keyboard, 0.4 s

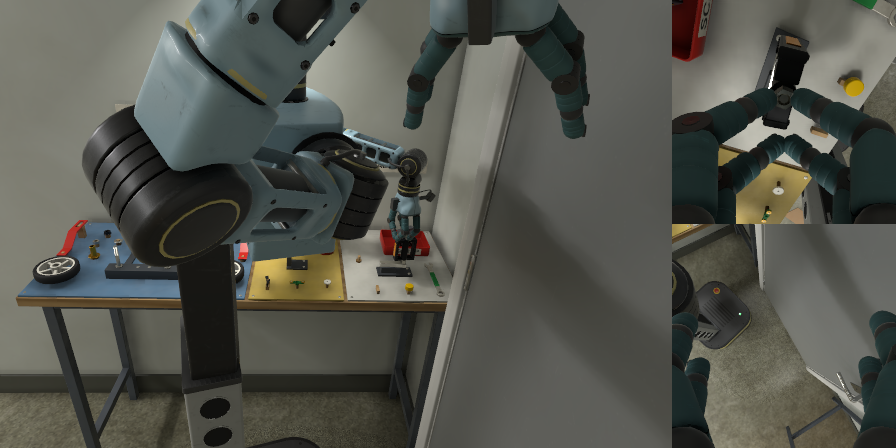R 140 74 380, 31 86 41, 89 -12 -44, 112, tips 19 -66 131, 19 66 131, -19 66 131, -19 -66 131. L 227 597 1093, 0 100 0, 41 0 -91, 8, tips 19 12 130, 19 -12 130, -19 -5 129, -19 7 129. Base. Camera 731, 3 46 89, 100 -6 0

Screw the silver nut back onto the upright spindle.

L> d4 w15 e48 x8
